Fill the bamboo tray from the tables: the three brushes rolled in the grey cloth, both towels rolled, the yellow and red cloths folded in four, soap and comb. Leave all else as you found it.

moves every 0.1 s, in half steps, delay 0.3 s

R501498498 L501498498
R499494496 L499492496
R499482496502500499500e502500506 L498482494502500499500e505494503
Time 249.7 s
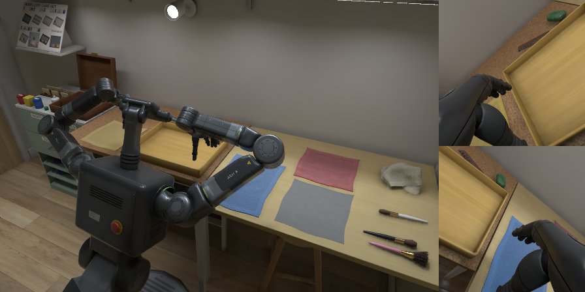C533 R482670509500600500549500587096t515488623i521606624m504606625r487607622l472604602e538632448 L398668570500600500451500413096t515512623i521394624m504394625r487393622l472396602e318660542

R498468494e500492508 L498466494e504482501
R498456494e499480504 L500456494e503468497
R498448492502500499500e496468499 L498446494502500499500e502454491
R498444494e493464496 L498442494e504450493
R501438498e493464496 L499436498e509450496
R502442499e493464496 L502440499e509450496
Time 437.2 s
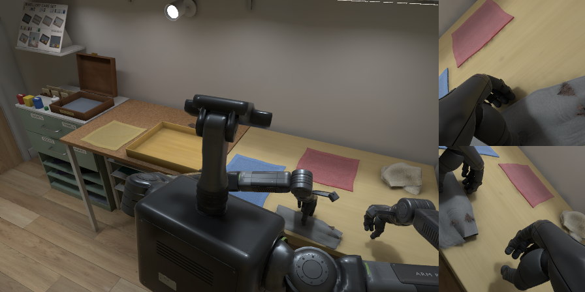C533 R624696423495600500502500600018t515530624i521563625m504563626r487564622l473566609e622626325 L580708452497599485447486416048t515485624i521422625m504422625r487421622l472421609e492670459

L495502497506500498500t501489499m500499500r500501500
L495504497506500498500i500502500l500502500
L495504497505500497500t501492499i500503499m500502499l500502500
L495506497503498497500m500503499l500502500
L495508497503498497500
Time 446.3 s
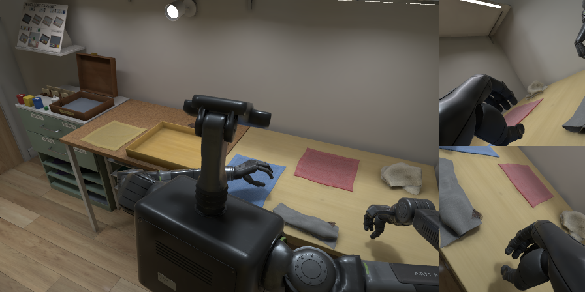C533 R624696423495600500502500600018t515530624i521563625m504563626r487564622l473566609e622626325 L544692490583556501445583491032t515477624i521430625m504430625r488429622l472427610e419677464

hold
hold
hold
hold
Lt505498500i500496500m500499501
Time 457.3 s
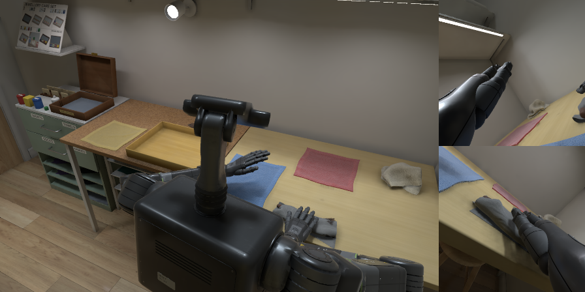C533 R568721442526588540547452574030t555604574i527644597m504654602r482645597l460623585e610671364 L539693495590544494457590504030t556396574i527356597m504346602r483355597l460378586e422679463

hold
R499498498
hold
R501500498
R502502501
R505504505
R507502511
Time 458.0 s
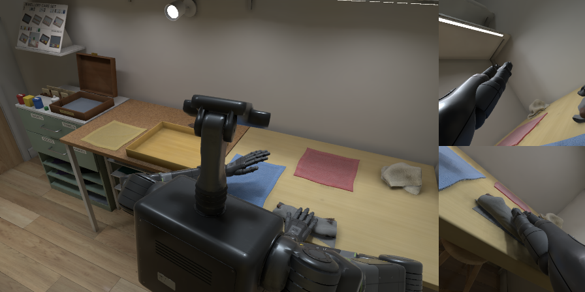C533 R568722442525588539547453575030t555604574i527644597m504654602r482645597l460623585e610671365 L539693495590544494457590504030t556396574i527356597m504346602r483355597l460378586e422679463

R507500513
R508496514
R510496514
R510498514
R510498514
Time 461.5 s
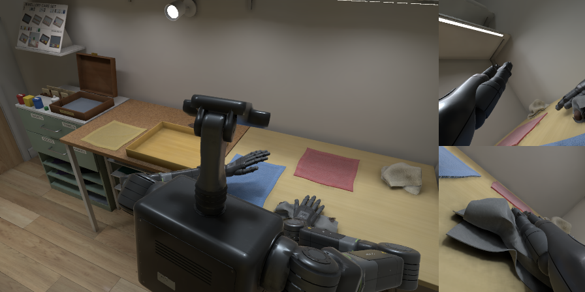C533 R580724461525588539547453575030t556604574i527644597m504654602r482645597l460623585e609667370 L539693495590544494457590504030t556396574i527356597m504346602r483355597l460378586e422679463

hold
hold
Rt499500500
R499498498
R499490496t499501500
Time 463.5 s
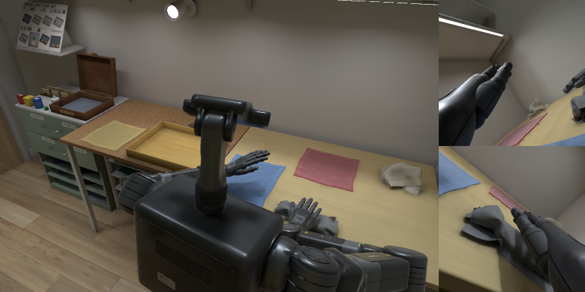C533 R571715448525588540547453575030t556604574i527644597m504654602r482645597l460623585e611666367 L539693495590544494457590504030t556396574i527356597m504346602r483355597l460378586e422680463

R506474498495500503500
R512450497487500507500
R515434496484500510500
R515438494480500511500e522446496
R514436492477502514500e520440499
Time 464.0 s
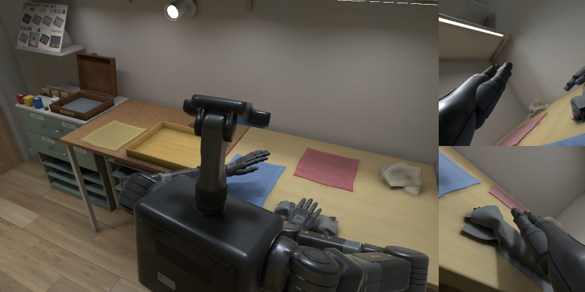C533 R572711447523590536548457576030t556604574i527644597m504654602r482645597l460623585e613663366 L539693495590544494457590504030t556396574i527356597m504346602r483355597l460378586e422680463

R516434490472506518500e517440502
R515432488468508521500e513442501
R513438486470508520500e511448501
R508458490481504513500
R502482493
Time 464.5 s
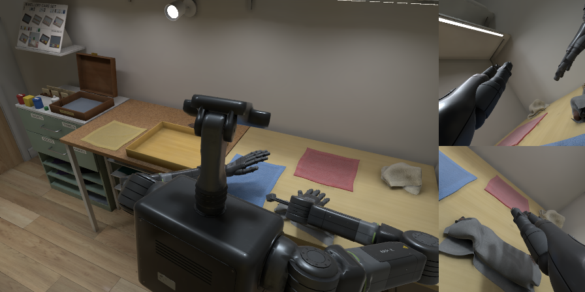C533 R576696445511598516555481581030t556604574i527644597m504654602r482645597l460623585e617650365 L539693495590544494457590504030t556396574i527356597m504346602r483355597l460378586e422680463

hold
R499498498500500500500
hold
Rt503498501i500498502m500499501
Rt518481511i498490510m500493506r501498502
Rt521452530i496477520m500483515r502489511l502497504
Rt501424544i495469523m500467520r504479518l505493508
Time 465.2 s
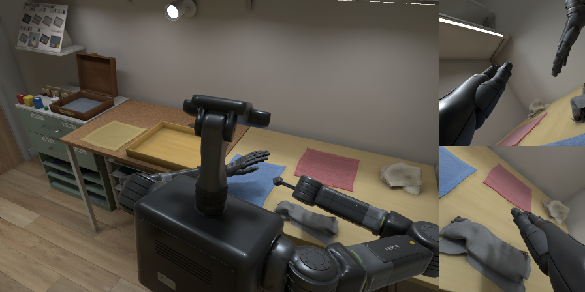C533 R576691443505600507558491581030t556604574i527644597m504654602r482645597l460623585e618645365 L539693495590544494457590504030t556396574i527356597m504346602r483355597l460378586e422680463

Rt458409541i496477516m500466517r504469520l509487513
Rt445426523i498482509m500474509r503480512l510485513
Rt455454506m500484503r502484507
Rt480479497r501491503
Rt491492498l501497502
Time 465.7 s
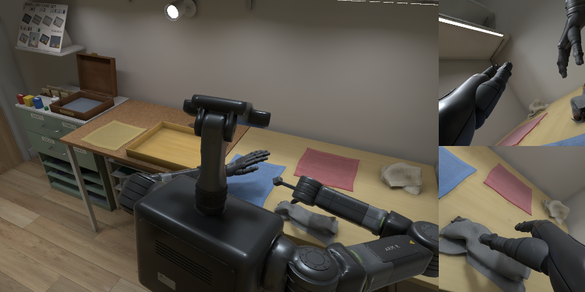C533 R576691443505600507557491581070t565534618i522615620m504623622r486625614l465616593e618645365 L539693495590544494457590504030t556396574i527356597m504346602r483355597l460378586e422680463

Rt493498499l501499501
R503504505498500501500t494504501i500493501m500494500r500494500l501497502
R506514517495500503500
R509524529493500506500t499506501i500495501r500495500
R510528532493500506500t500504501i500498501m499500500r500497500l500497502
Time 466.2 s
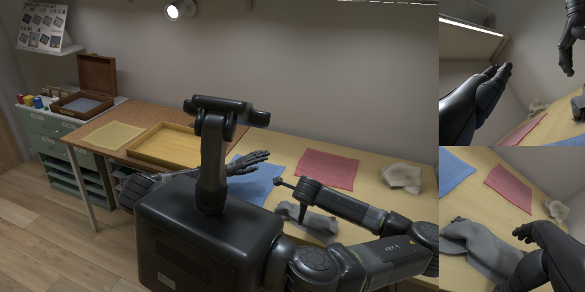C533 R576691443505600507557491581096t518488623i521606624m504607625r488607622l471605602e618645365 L539693495590544494457590504030t556396574i527356597m504346602r483355597l460378586e422680463

R512528532493500506500t500508501i500496501m500499500
R512526530491500506500t500501500i500499500m500499500
R508526523493500504500t500504501i500498500m500498500
R504524514t500496499i500503499m500498500
R501524504i500502500
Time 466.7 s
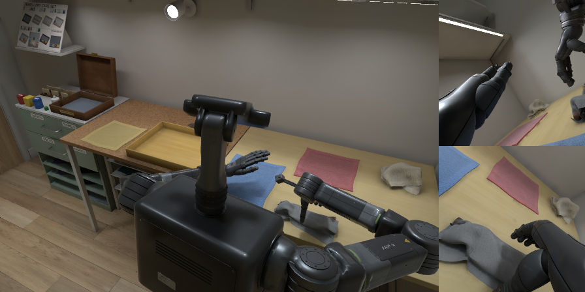C533 R579698450500600501558499582087t515497625i521597626m504601625r488600622l472599605e616648369 L539693495590544494457590504030t556396574i527356597m504346602r483355597l460378586e422680463

R502522499501500502500t500497499
R501522498
R502522499
R500524500498500501500e497506505
R500524500e497504505
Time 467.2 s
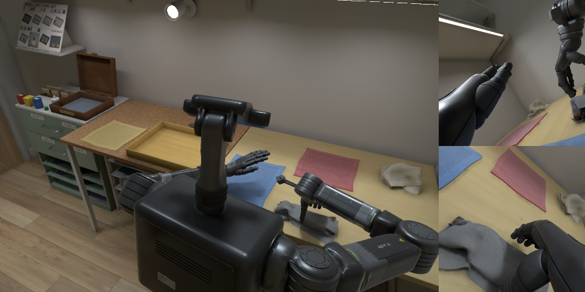C533 R580703453499600498558502582090t515494624i521600625m504599625r488600622l472598606e615650371 L539693495590544494457590504030t556396574i527356597m504346602r483355597l460378586e422680463

R500518500
hold
hold
hold
Rt500503500i500498500m500497500r500497500l500497501
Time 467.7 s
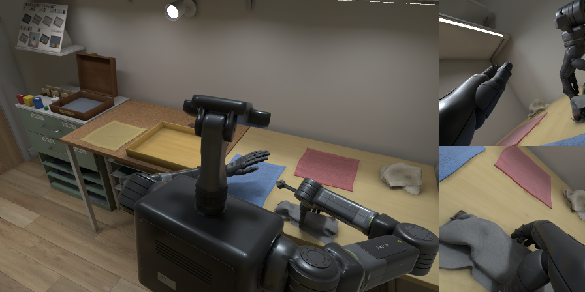C533 R580709453498600497558504582090t515494624i521599626m504599625r488600622l472598606e615652371 L539693495590544494457590504030t556396574i527356597m504346602r483355597l460378586e422680463

Rt500505500i500496500m500495500r500495500l500496502
Rt500505500i500496500m500495500r500495500l500495502
Rt500505500i500496500m500495500r500495500l500494502
Rt500505500i500496500m500495500r500495500l500496501
Rt500505500i500496500m500495500r500495500l500494501
Rt500505500i500496500m500495500r500495500l500494500
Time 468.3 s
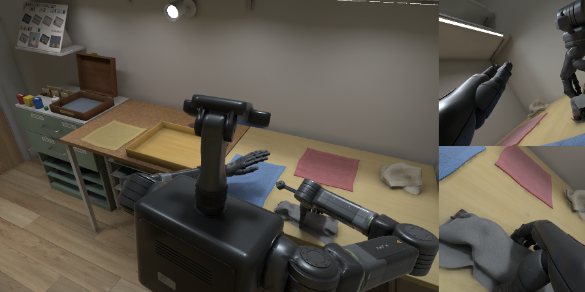C533 R580710453498600497558504582081t515499624i521596626m504595625r488595622l472593608e615652371 L539693495590544494457590504030t556396574i527356597m504346602r483355597l460378586e422680463

Rt500505500i500496500m500495500r500495500l500494500
Rt500504500i500496500m500495500r500495500l500495500
Rt500504500i500496500m500495500r500495500l500495500
Rt500504500i500496500m500495500r500495500l500494500
Rt500504500i500496500m500495500r500495500l500495500
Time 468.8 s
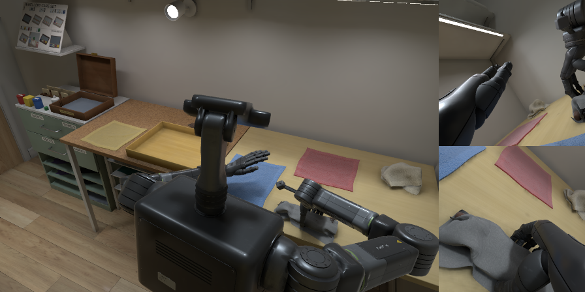C533 R580710453498600497558504582067t515507624i521589626m504587625r488587622l472583609e615652371 L539693495590544494457590504030t556396574i527356597m504346602r483355597l460378586e422680463

Rt500504500i500496500m500495500r500495500l500495500
Rt500504500i500496500m500495500r500495500l500495500
Rt500504500i500496500m500495500r500495500l500495500
Rt500504500i500495500m500495500r500495500l500495500
Rt500504500i500495500m500495500r500495500l500495500
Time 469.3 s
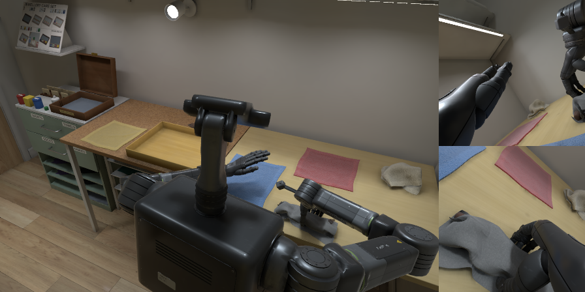C533 R580710453498600497558504582056t515511624i521584626m504581625r488580622l472576609e615652371 L539693495590544494457590504030t556396574i527356597m504346602r483355597l460378586e422680463

Rt500505500i500495500m500495500r500495500l500495500
Rt500505500i500494500m500495500r500495500l500495500
Rt500505500i500494500m500495500r500495500l500495500
Rt500505500i500494500m500495500r500495500l500495500
Rt500506500i500494500m500495500r500495500l501495500
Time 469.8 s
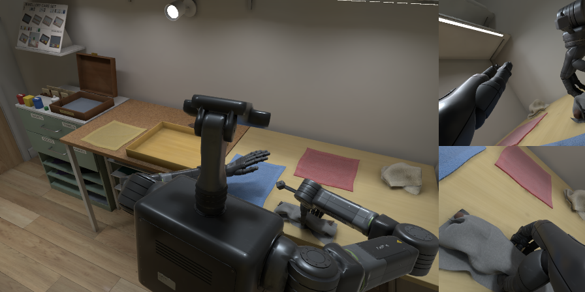C533 R580710453498600497558504582044t515516624i521577626m504574625r488573622l472568609e615652371 L539693495590544494457590504030t556396574i527356597m504346602r483355597l460378586e422680463

Rt500501500i500494500m500494500r500495500l501495500
Ri500500499m500494500r500495500l501495500
Rm500494500r500495500l500495500
Rm500494500r500495500l500495500
Ri500501500m500494499r500495500l500495500
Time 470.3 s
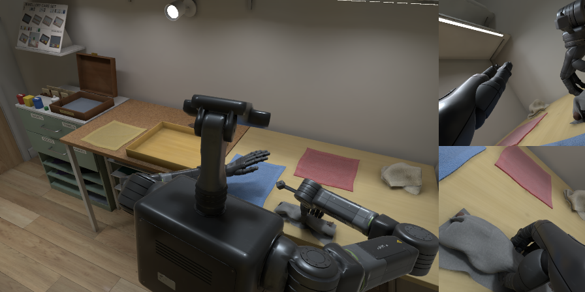C533 R580710453498600497557504582032t516521625i521569626m504567626r488566622l472561609e615652371 L539693495590544494457590504030t556396574i527356597m504346602r483355597l460378586e422680463

Ri500502500m500494499r500494500l500494500
Rt499505499m500499499r500499500l500497500
Rt499511499i500499500m500499499r500501499l501508500
Rt500515498i500496500m500498499
Rt500512498
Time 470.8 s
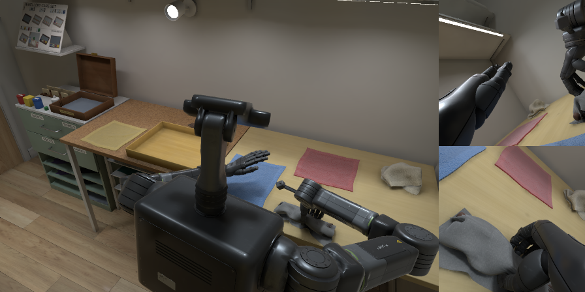C533 R580710453498600497557504582034t516516625i521571625m504560626r488559622l472554610e615652371 L539693495590544494457590504030t556396574i527356597m504346602r483355597l460378586e422680463

Rt500509498i500496499m500497499r500499500l500501500
Ri500496499m500496499r500497500
Ri500497500
Rl500498499
Rt500504500
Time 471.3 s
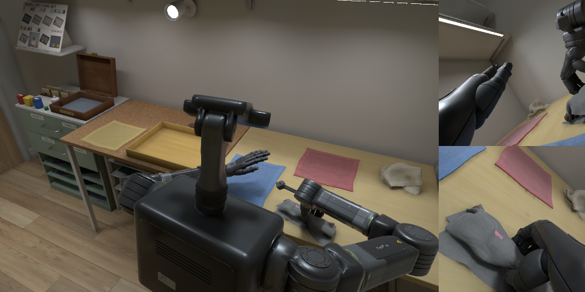C533 R580710453498600497557504582019t516529623i521568625m504558625r488561622l472562610e615652371 L539693495590544494457590504030t556396574i527356597m504346602r483355597l460378586e422680463

Rt500505500i500498500m500498500r500498500
Rr500497500
Rt500506499i500496499m500497500l501500500
Rm500496499r500496499
Rt499506498i500496499
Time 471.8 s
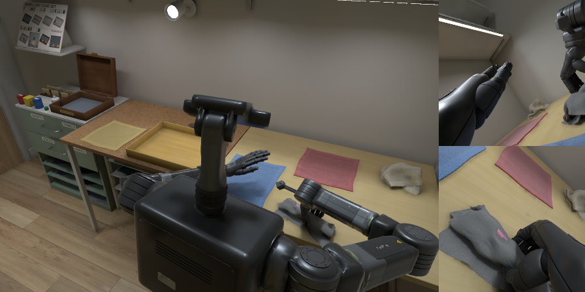C533 R580710453498600497557504582016t516530624i521566625m504555625r487559622l472560609e615652371 L539693495590544494457590504030t556396574i527356597m504346602r483355597l460378586e422680463

hold
Rt499505499
Rt499503500i500498500m500498500l500501500
hold
Rt499504500i500498500r500498500
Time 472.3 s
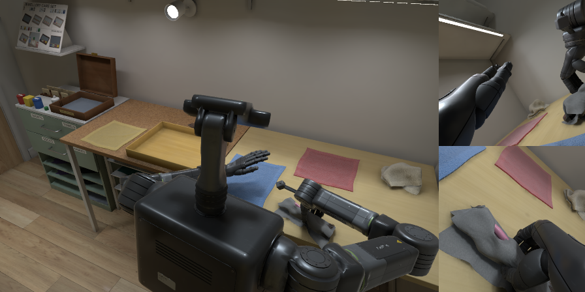C533 R580710453498600497558504582013t516531623i521565625m504554625r487557622l473560609e615652371 L539693495590544494457590504030t556396574i527356597m504346602r483355597l460378586e422680463

Rt499505499i500497500m500497499r500497500
hold
Rt500506499i500496499m500496499
Rr501497499
hold
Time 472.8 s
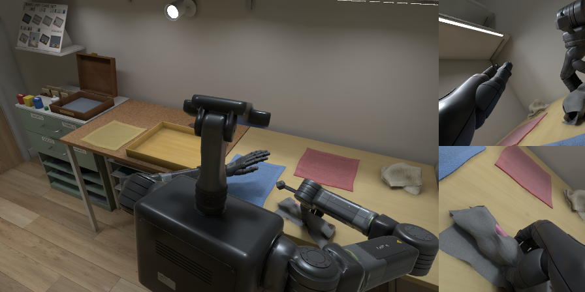C533 R580710453498600497558504582013t516531624i521564625m504553626r487555622l473561609e615652371 L539693495590544494457590504030t556396574i527356597m504346602r483355597l460378586e422680463

hold
R502492501500498500500t499507498
R506488507500494500500
R509482510500490500500
R509484510500488500500m501497499
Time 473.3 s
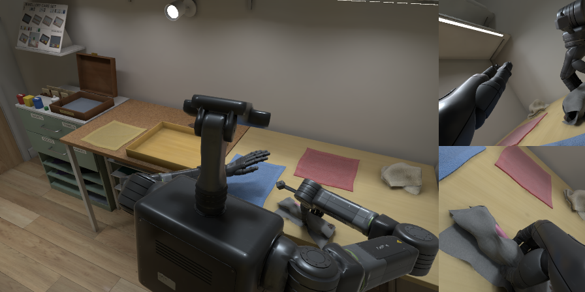C533 R580710453498600497558504582012t516530625i521563625m503552626r488554622l473561609e615652371 L539693495590544494457590504030t556396574i527356597m504346602r483355597l460378586e422680463

R509486512500488500500
R510492516502488499500t499508498i500496499
R513494517502488499500m500496498
R513496519502486499500t500509498
R513496519500486500500i500496499
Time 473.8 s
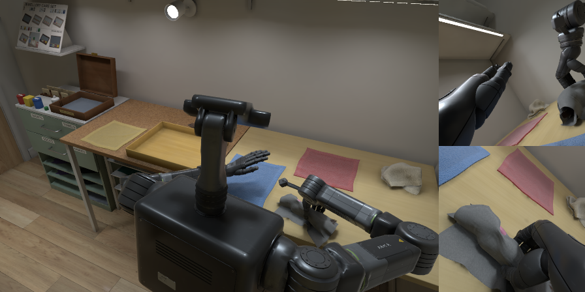C533 R582707456498600496551504586012t516531624i521563625m504552626r488554622l473561609e615651371 L539693495590544494457590504030t556396574i527356597m504346602r483355597l460378586e422680463

R513496519500486500500
R513496517501486502500
R513496517502486501500
R509500512500490500500
R506506509500494500500
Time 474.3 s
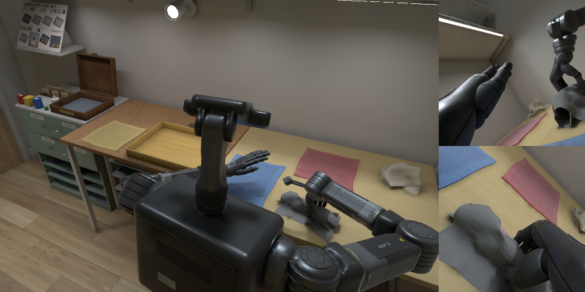C533 R585707461499600496541504591011t516531624i521562625m504552626r488553622l473561609e615650371 L539693495590544494457590504030t556396574i527356597m504346602r483355597l460378586e422680463

R504508507500496500500
R506510507
R506508507500498500500
R505508505500496500500
hold
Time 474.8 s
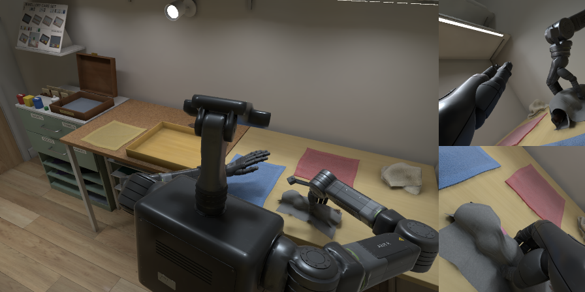C533 R587708464499600497533504594011t516531624i521562625m504552626r488553622l473561609e615650371 L539693495590544494457590504030t556396574i527356597m504346602r483355597l460378586e422680463

R500500500
hold
hold
hold
R502490499506502498500
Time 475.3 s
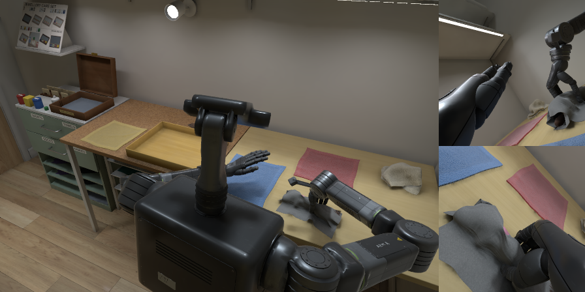C533 R588709466499600496531504595010t516532624i521562625m504552626r488552622l473561609e615651372 L539693495590544494457590504030t556396574i527356597m504346602r483355597l460378586e422680463

R502482501510502497500
R502476501511502495500e504490493
R502476501511502495500
R501478502512502497500
R503480503512502497500
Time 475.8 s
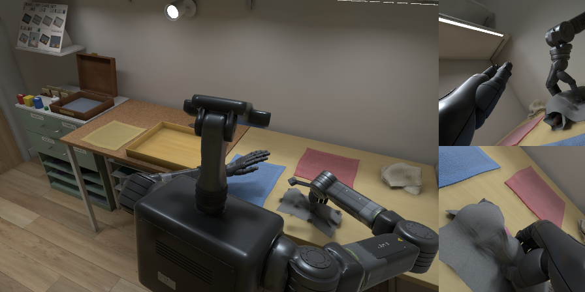C533 R589708466500600499532501595010t516532624i521562625m504552626r488552621l473561609e615651371 L539693495590544494457590504030t556396574i527356597m504346602r483355597l460378586e422680463

R506478507515500494500
R506478509521500493500
R507478511525500492500
R507478513525502492500
R509478512525502492500
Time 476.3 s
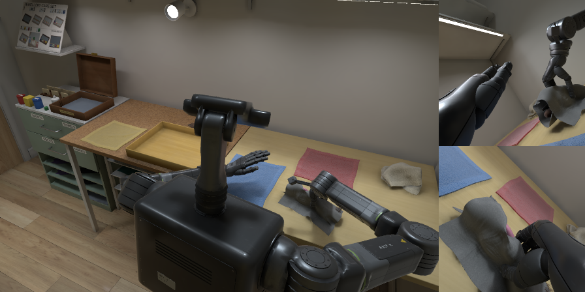C533 R590703468504599510533490594010t516532624i521562625m504552626r488552621l473561609e616650369 L539693495590544494457590504030t556396574i527356597m504346602r483355597l460378586e422679463

R507478513525500493500
R507480513525500492500
R507478513525500492500
R507480513525502492500e500514492
R507480511523502492500
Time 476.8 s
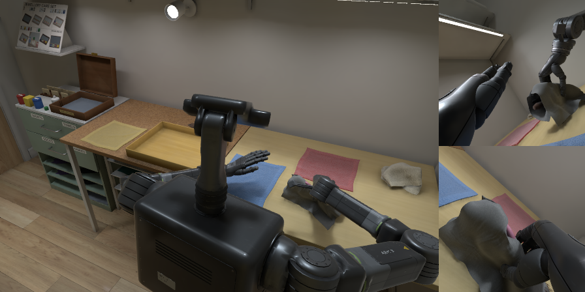C533 R592698472511594531532467589010t516532624i521562625m504552626r488552621l473561609e616654365 L539693495590544494457590504030t556396574i527356597m504346602r483355597l460378586e422679463

R504488507515500496500
R502492501
hold
hold
hold
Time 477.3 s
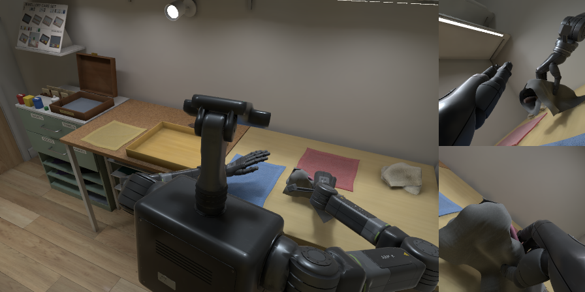C533 R594694476517587547530450581010t516532624i521562625m504552626r488552621l473561609e616657363 L539693495590544494457590504030t556396574i527356597m504346602r483355597l460378586e422680463

hold
hold
hold
hold
hold
